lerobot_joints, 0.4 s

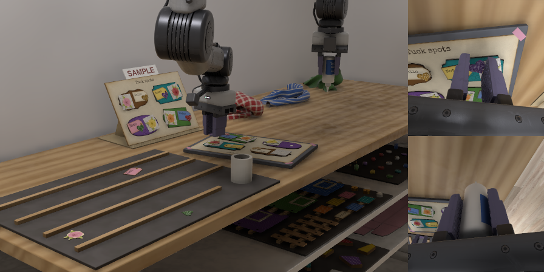R joints 19 71 -115 131 -6 -59 -12, 24 -320 185, 0 0 -100, -92 -39 0, 31. L joints -1 14 -67 93 3 -80 -31, 172 14 63, 1 2 -100, 99 -14 1, 19. Torso joints 741. Base. Camera -656 1204 441, 57 -78 -26, -81 -59 0
{"right_j1.pos": 18.9, "right_j2.pos": 70.7, "right_j3.pos": -115.0, "right_j4.pos": 130.6, "right_j5.pos": -5.5, "right_j6.pos": -59.0, "right_j7.pos": -12.1, "right_grip.pos": 33, "left_j1.pos": -1.5, "left_j2.pos": 14.1, "left_j3.pos": -66.7, "left_j4.pos": 92.5, "left_j5.pos": 3.2, "left_j6.pos": -79.6, "left_j7.pos": -31.3, "left_grip.pos": 21, "t1.pos": 740.7, "forward.pos": 0.0, "left.pos": 0.0, "turn_left.pos": 0.0}

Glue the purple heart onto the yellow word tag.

{"right_j1.pos": 18.9, "right_j2.pos": 70.6, "right_j3.pos": -114.9, "right_j4.pos": 130.6, "right_j5.pos": -5.5, "right_j6.pos": -59.1, "right_j7.pos": -12.2, "right_grip.pos": 30, "left_j1.pos": 4.4, "left_j2.pos": 8.7, "left_j3.pos": -77.8, "left_j4.pos": 82.3, "left_j5.pos": 5.5, "left_j6.pos": -75.4, "left_j7.pos": -49.4, "left_grip.pos": 18, "t1.pos": 740.8, "forward.pos": 0.0, "left.pos": 0.1, "turn_left.pos": 0.0}
